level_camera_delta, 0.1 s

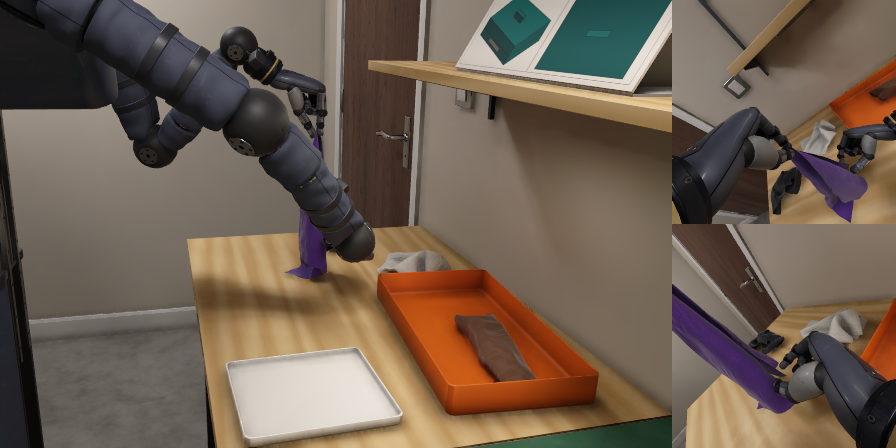R 4 417 1288, -57 40 71, 78 0 63, 8, tips 15 31 124, 15 63 125, 6 44 74, -10 40 66, -22 39 59. L -37 197 1335, 25 97 6, -95 25 -20, 0, tips 16 -39 125, 17 -53 126, 6 -45 63, -10 -43 56, -22 -42 51. Base. Camera 520, 1 28 96, 100 -2 0

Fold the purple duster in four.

R498501501t500500500i500500500m500500500r500500500l500500500 L500500500500500500501t502476490i503523490m500500501r500500500l501501501 B500500500
